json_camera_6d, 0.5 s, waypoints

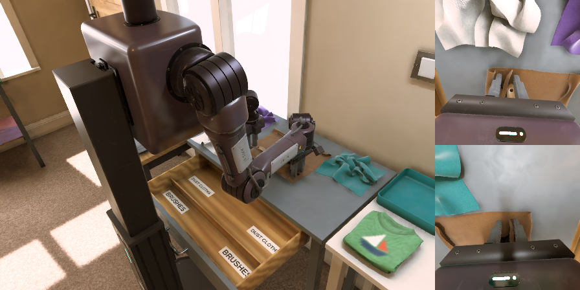R 294 95 1162, 10 80 59, -78 43 -45, 26. L 143 -1 1317, 10 80 59, 78 -43 45, 26. Base. Camera 1613, -10 -80 -59
{"right": {"position": [0.294, 0.095, 1.162], "rotation": [0.614, 0.416, -0.670, -0.783, 0.428, -0.452], "gripper": 0.026}, "left": {"position": [0.143, -0.001, 1.317], "rotation": [-0.612, -0.417, 0.671, 0.784, -0.433, 0.446], "gripper": 0.026}, "base": [0.000, 0.000, 0.000]}

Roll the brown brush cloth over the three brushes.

{"right": {"position": [0.294, 0.096, 1.163], "rotation": [0.607, 0.419, -0.675, -0.787, 0.430, -0.442], "gripper": 0.018}, "left": {"position": [0.143, 0.000, 1.318], "rotation": [-0.612, -0.417, 0.671, 0.784, -0.433, 0.445], "gripper": 0.018}, "base": [0.000, 0.000, 0.000]}
